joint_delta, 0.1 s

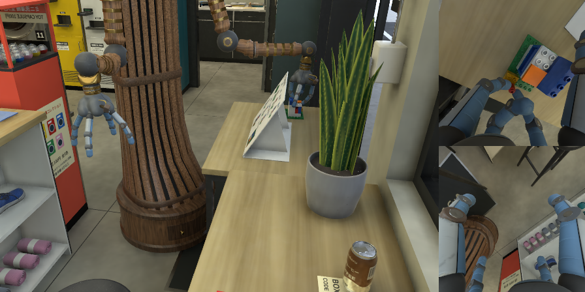R joints 21 -4 16 109 5 -100 99, 444 -500 899, 12 0 -99, -70 -71 -8, 195, tips 0 -110 179, 109 0 179, 0 109 179, -109 0 179. L joints 17 12 34 80 -5 -95 68, 463 594 813, -2 -8 -100, 48 -87 6, 105, tips 0 151 153, 16 0 178, 0 26 114, -15 0 179. Torso joints 584. Base. Camera 1656 -921 1487, -70 56 -45, 63 78 0

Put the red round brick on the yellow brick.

L500500500498500503500499t500500500i492500496m500500500r508500496 B500500500
